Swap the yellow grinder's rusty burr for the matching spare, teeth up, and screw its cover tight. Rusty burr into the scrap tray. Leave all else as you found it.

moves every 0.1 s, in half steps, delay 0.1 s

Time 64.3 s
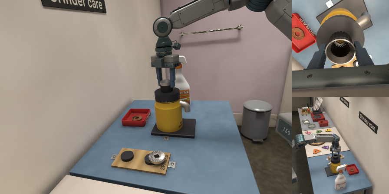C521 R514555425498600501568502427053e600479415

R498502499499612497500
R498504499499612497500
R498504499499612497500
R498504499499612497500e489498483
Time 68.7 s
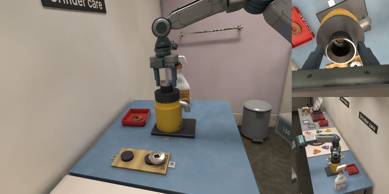C521 R514556425500600500589500454067e600482418

R500498500499380502500
R499498502497382501500e504524534
R500500500497386501500
R502500501499402502500
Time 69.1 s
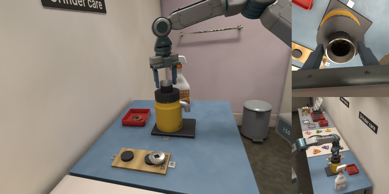C521 R514556425500600500592500540067e601486424

R500500500500426500500
R498500499500460500500
R500502500500486500500
hold
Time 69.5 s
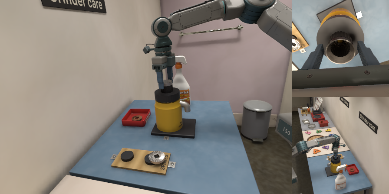C521 R514556425500600500557500582067e602489428

hold
R498500499500524500460
R500500500500552500460e498494493
R500500500501580498460
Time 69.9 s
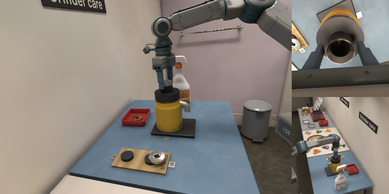C521 R514556425500600500561500579054e602488428

R500500500501600498490
R500500500503610499490
R500500500503612499490
R498500499503612497500e493484474
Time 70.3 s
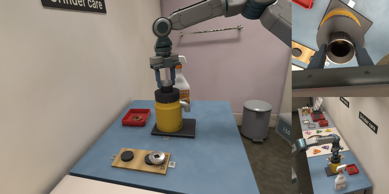C521 R514556425499600499598501522053e602484423

R498502499501612496500
R498502499501610496500
R498502499501610496500
R498502499500612496500
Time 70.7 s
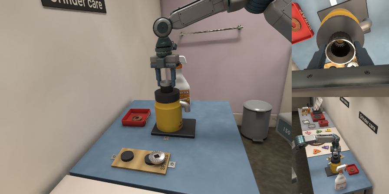C521 R514556425498600500582502442053e601480417

R498502499500612496500
R498502499500612496500e487496478
R496502499500612496500
R496502499499612497500
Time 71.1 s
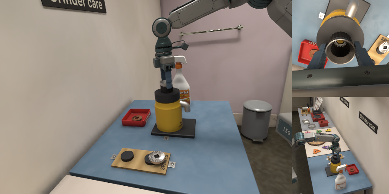C521 R514556425499600501512501401053e599478411

R496504500501612498500
R496504500501612498500
R497504501501612498500e490498481
R497504501501610496500
